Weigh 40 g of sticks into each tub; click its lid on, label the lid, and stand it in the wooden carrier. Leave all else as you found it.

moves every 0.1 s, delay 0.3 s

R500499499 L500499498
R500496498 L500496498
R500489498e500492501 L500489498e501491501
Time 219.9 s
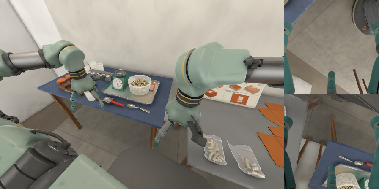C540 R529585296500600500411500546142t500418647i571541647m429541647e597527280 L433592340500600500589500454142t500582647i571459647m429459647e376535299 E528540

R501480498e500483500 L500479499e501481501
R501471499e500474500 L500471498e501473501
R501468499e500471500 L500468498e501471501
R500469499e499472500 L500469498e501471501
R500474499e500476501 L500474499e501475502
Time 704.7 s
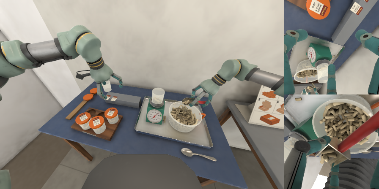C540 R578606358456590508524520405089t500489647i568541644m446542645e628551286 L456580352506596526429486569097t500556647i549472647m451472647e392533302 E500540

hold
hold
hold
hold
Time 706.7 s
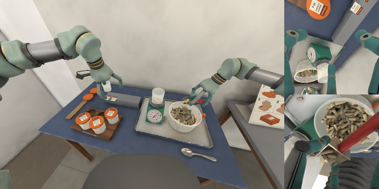C540 R576603359456590508524520405089t500489647i568541644m446542645e627550287 L456580352506596526429486569097t500556647i549472647m451472647e392533302 E500540

R453473526500495500500
R453473525501495500500
R453475525501495500500
R455481524501495500500
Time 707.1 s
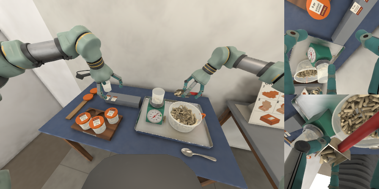C540 R564594366457590505529519406089t500489647i568541644m446542645e617544298 L456580352506596526429486569097t500556647i549472647m451472647e392533302 E500540

R466497517
R480511510501498498500
R487511503505497487500e479490509
R487499499509495475500e470471507
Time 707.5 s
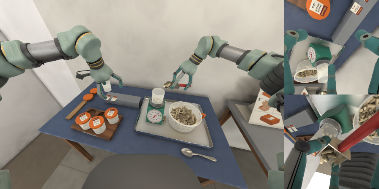C540 R548586375456590503535520408089t500489647i568541644m446542645e602540308 L457580352506596526429486569097t500556647i549472647m451472647e392533302 E500540

R484487496512495465500e460457506
R484484494513497461500
R485485494514499461500
R488486495514500463500
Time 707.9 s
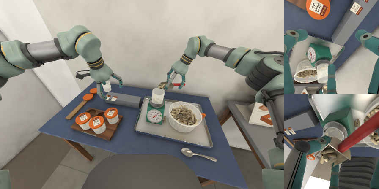C540 R541589378467594505541519411089t500489647i568541644m446542645e594537312 L456580352506596526429486569097t500556647i549472647m451472647e392533302 E500540

R491487496512500468500
R494488496510500473500
R494490496508500478500
R493491496507500481500
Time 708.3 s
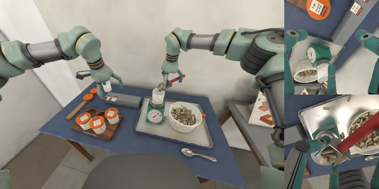C540 R538585377511597520550512414089t500489647i568541644m446542645e580522313 L457581352506596526429486569097t500556647i549472647m451472647e393533302 E500540

R491492495507500482500
R491492495506500483500
R494494496504500487500
R497496497
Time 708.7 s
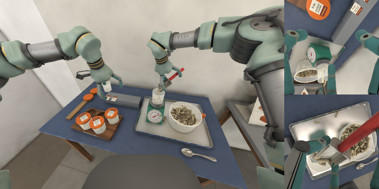C540 R536581377538587530553507415089t500489647i568541644m446542645e566515312 L457581352506596526429486569097t500556647i549472647m451472647e392533302 E500540

hold
hold
R502499499
hold
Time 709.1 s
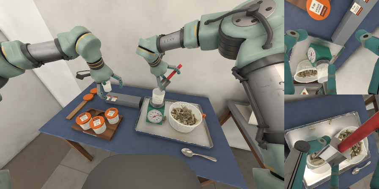C540 R534579376552578535554502416089t500489647i568541644m446542645e556512311 L457581352506596526429486569097t500556647i549472647m451472647e393533302 E500540

hold
hold
hold
R502499498
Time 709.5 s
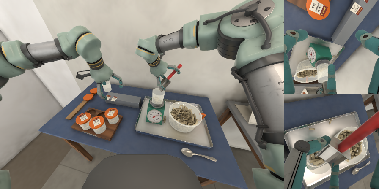C540 R534579376552578535554502416089t500489647i568541644m446542645e556512311 L457581352506596526429486569097t500556647i549472647m451472647e392533302 E500540

R503500498
hold
hold
hold
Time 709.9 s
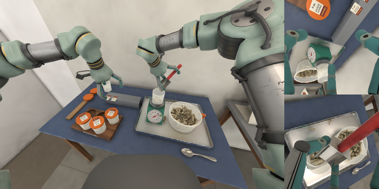C540 R534579376552578535554502416089t500489647i568541644m446542645e556512311 L457581352506596526429486569097t500556647i549472647m451472647e393533302 E500540

hold
hold
hold
hold
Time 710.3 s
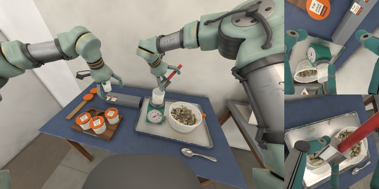C540 R534579376552578535554502416089t500489647i568541644m446542645e556512311 L457581352506596526429486569097t500556647i549472647m451472647e392533302 E500540

hold
hold
hold
hold
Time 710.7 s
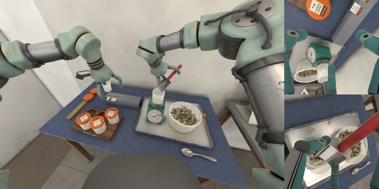C540 R534579376552578535554502416089t500489647i568541644m446542645e556512311 L457581352506596526429486569097t500556647i549472647m451472647e393533302 E500540

hold
hold
hold
hold
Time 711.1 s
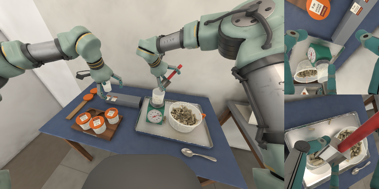C540 R534579376552578535554502416089t500489647i568541644m446542645e556512311 L457581352506596526429486569097t500556647i549472647m451472647e393533302 E500540

R501483499
R504470498
R520469494500500502500
R538485488499501504500
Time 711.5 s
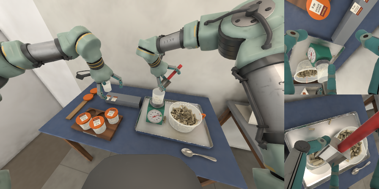C540 R534579376552578535554502416089t500489647i568541644m446542645e556512311 L457581352506596526429486569097t500556647i549472647m451472647e393533302 E500540

R554509485498501505500
R559527485498502506500
R560538485498501506500
R558541484498502506500
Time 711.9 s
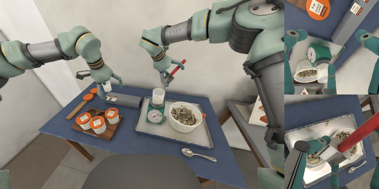C540 R539571374550579535554503416089t500489647i568541644m446542645e562508308 L457581352506596526429486569097t500556647i549472647m451472647e393533302 E500540

R557541483498501506500
R557541483498501505500
R557541483498501505500e559538487
R556541484498501505500e556541485
